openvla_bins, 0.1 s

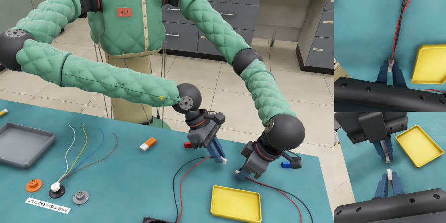R 157 136 809, 50 83 25, -51 52 -69, 13. L 222 184 799, -30 64 71, -50 52 -69, 13. Camera 1495, 1 -80 -61

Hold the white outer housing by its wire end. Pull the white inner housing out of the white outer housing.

128 128 128 128 128 128 0 128 128 128 128 128 128 0
